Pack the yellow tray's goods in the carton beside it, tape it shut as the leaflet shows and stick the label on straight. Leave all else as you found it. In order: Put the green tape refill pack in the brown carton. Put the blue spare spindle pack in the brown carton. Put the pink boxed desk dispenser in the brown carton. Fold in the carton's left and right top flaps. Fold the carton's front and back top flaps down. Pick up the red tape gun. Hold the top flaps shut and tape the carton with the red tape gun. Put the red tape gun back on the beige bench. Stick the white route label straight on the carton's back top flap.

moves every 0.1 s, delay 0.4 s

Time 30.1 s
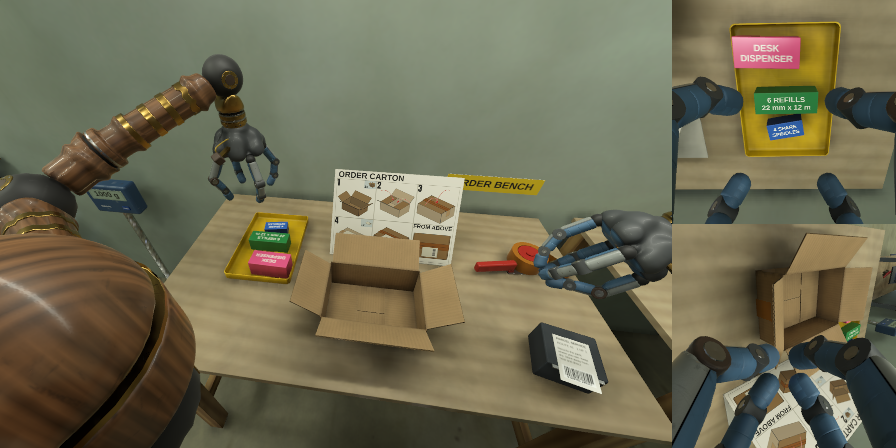C542 R604609338430571510460450577019t500481679i520500679m500520679r480500679e664592233 L436609413500600500420500440100t500560679i559500679m500440679r440500679e367572343 E528541

E458508
hold
hold
hold
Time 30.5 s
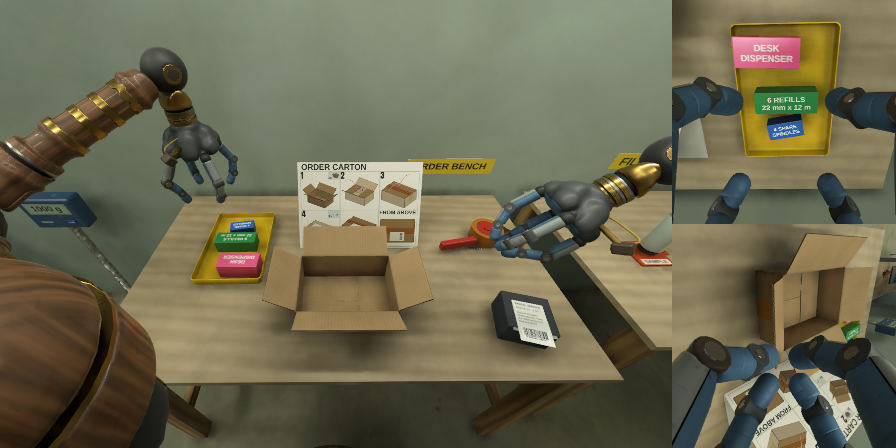C544 R577608359430571494444450566019t500481679i520500679m500520679r480500679e659591270 L397608395500600500436500424100t500560679i559500679m500440679r440500679e345571312 E515544

hold
hold
hold
L500508502502500501500i501500500e499495498
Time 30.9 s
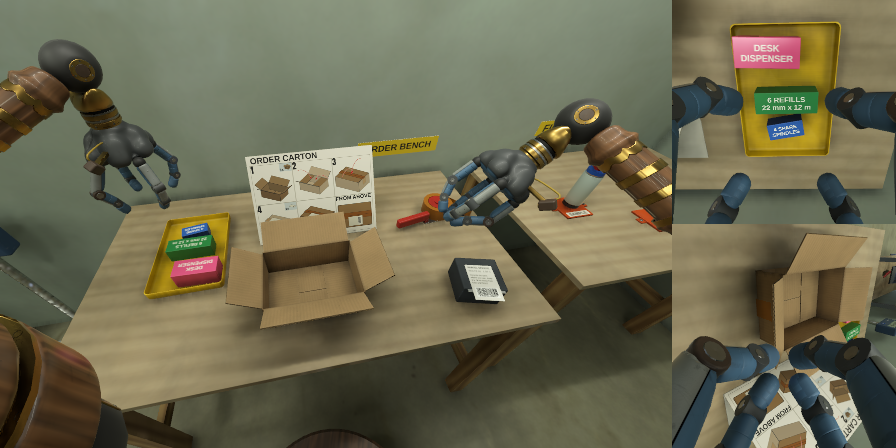C545 R563607367431571487438450560019t500481679i520500679m500520679r480500679e654591287 L380607384500600500444500417100t500560679i559500679m500440679r440500679e337571295 E509545

L499518505505500501500t500502500i502500500m500498500r498500500e496491491
L497528508508499501500e494489485
Re499499502 L495536511510499502500t500502500i502500500m500498500r498500500e495503487
L495539512510500502500e497521491
L496541513511500501500t500502500i502500500m500498500r498500500e498529491
L496541513511499502500i502500500
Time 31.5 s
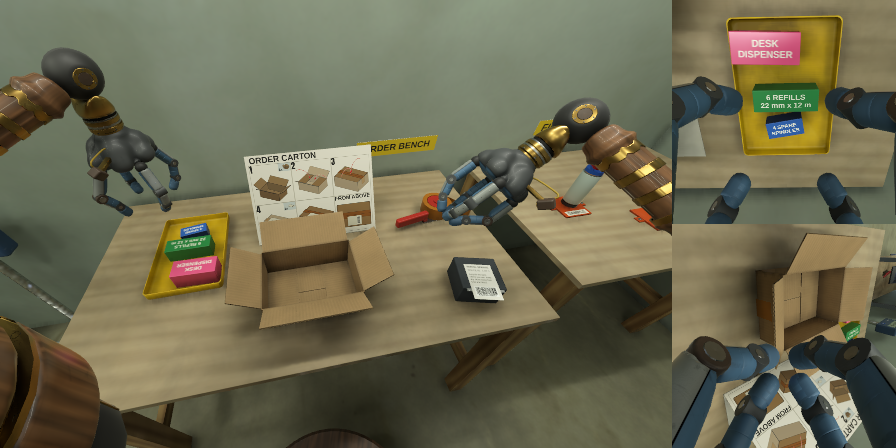C545 R563607367431571487438450560019t500481679i520500679m500520679r480500679e654591287 L380611386499600503444502417100t500560679i560500679m500440679r440500679e336568293 E509545

L497539512511499502500t500502500i502500500m500498500r498500500
L498532509509500502500
L499522506506500501500
L499510503504500501500
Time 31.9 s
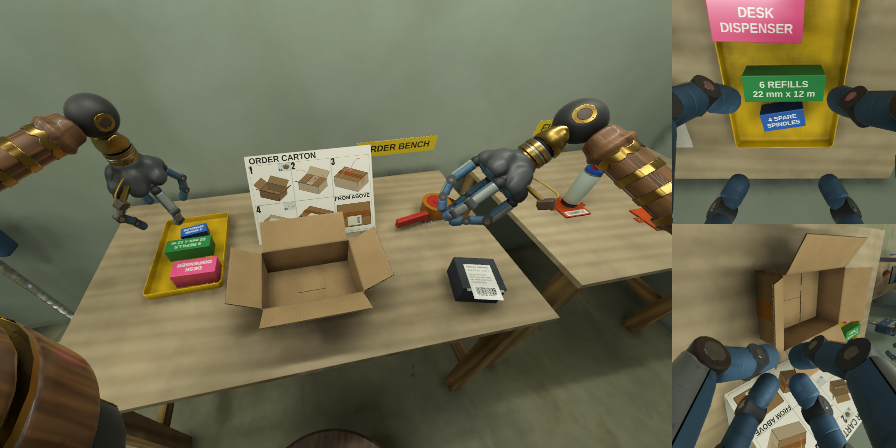C545 R563607367431571487438450560019t500481679i520500679m500520679r480500679e654591287 L377632393496598519445514418105t500562679i562500679m500438679r438500679e334578286 E509545

hold
hold
hold
L501499499
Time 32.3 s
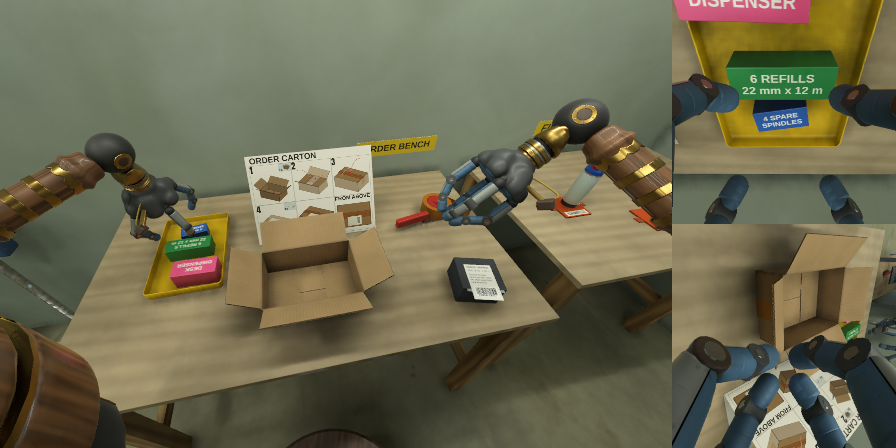C545 R563607367431571487438450560019t500481679i520500679m500520679r480500679e654591287 L376644397494595529445521419108t500564679i563500679m500437679r437500679e334587283 E509545

hold
hold
L500500499
hold
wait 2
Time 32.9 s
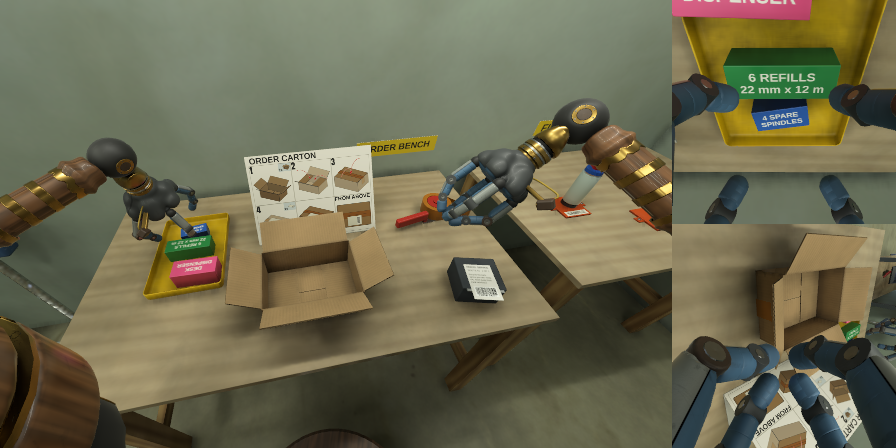C545 R563608367431571487438450560019t500481679i520500679m500520679r480500679e654591287 L376644398493595530445522420108t500564679i563500679m500437679r437500679e334587283 E509545

L501506499e501501503
L501516499e502506503
L500526499e503514501
L500534498e504519500
L500535498
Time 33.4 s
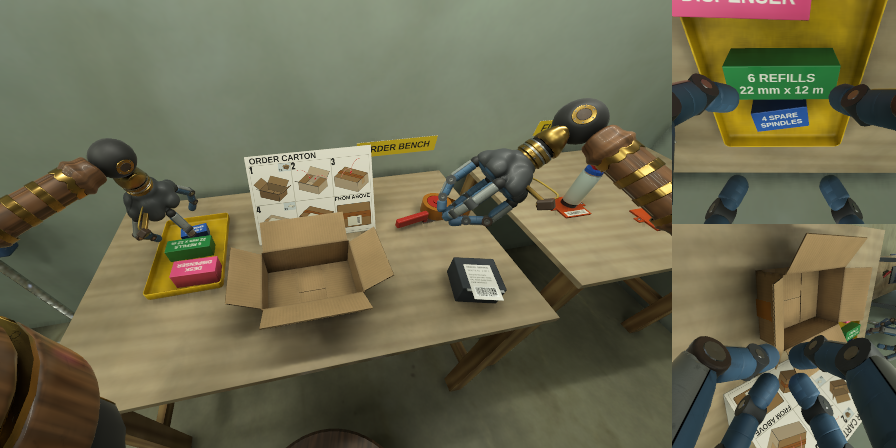C545 R563607367431571487438450560019t500481679i520500679m500520679r480500679e654591287 L376645398493595530445522420108t500564679i563500679m500437679r437500679e334587283 E509545

L500533499
L501528499
L501522499
L501516498500499500500
